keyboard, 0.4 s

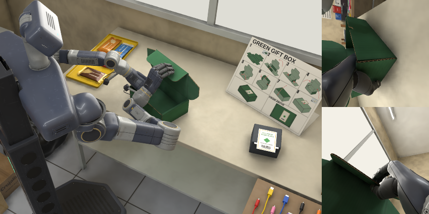R 50 1037 1279, 79 4 62, 3 -100 3, 1, tips 15 41 123, 21 56 125, 6 57 126, -13 55 122, -27 58 109. L -61 1244 1369, 43 79 44, -63 -8 77, 4, tips 12 -34 124, 20 -53 123, 4 -52 125, -12 -52 121, -27 -53 109. Base. Camera 1263, 1 71 71, 100 -2 0

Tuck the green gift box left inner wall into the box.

R> a9 r22 s7 k1 z22 thumb 0 -14 1 index 0 16 0 middle -1 13 0 ring 0 15 0 little 0 13 0 L> x4
